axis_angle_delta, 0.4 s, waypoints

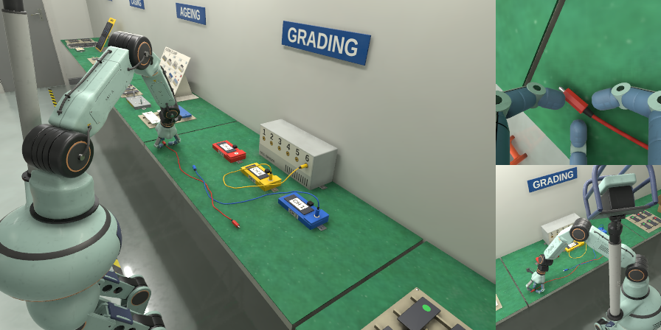R 392 477 9, 0 50 -87, -1 -87 -50, 31, tips 0 -23 133, 20 12 132, -20 12 133. Base. Camera -28 -858 686, 48 72 -50, 84 -55 2

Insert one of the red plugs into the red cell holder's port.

position: 0.0 0.1 -0.8; rotation: 0.60 -0.50 -0.63 0.2; gripper: 3.1; thumb: 0.0 0.0 0.0; index: 0.0 0.0 0.1; middle: 0.0 0.0 -0.1
base: -0.1 0.0 0.0
